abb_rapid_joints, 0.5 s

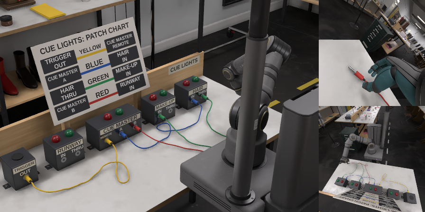R joints 74 55 42 95 114 -79 -22, 296 -343 50, 5 -2 -100, -94 -33 -4, 26, tips 12 20 105, 17 59 105, 3 59 105. Torso joints 578. Base. Camera -754 1071 1120, 65 -56 -51, -65 -76 0
MoveAbsJ [73.9,55.3,41.7,94.6,114.0,-79.5,-22.3], vmax, fine, tool0;
g_MoveTo 26.5;
Set_thumb [12.4,19.6,104.6];
Set_index [17.4,58.7,104.9];
Set_middle [3.2,58.7,104.9];
Set_torso [578.3];
Set_base [0.0,0.0,0.0];

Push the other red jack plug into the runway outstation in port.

MoveAbsJ [72.9,60.2,38.3,93.2,109.8,-75.5,-22.4], vmax, fine, tool0;
g_MoveTo 26.6;
Set_thumb [12.7,19.0,104.0];
Set_index [17.6,59.5,104.9];
Set_middle [3.3,59.0,104.9];
Set_base [0.1,0.0,0.0];
